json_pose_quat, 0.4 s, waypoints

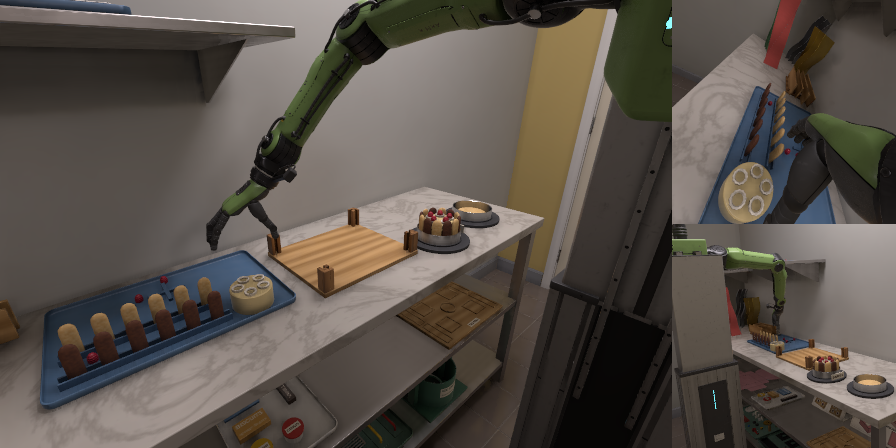R 323 -630 988, -1 -1 -100, 95 -32 0, 96, tips 15 -22 118, 21 115 119, 4 116 120, -12 116 117. Base. Camera 594 52 1323, -57 -72 -39, -78 63 -3
{"arm": {"position": [0.323, -0.630, 0.988], "rotation": [0.001, 0.812, 0.584, -0.004], "gripper": 0.096, "thumb": [0.015, -0.022, 0.118], "index": [0.021, 0.115, 0.119], "middle": [0.004, 0.116, 0.120], "ring": [-0.012, 0.116, 0.117]}, "base": [0.000, 0.000, 0.000]}

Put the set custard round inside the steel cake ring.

{"arm": {"position": [0.326, -0.625, 0.898], "rotation": [0.001, 0.810, 0.586, -0.002], "index": [0.021, 0.115, 0.118]}}
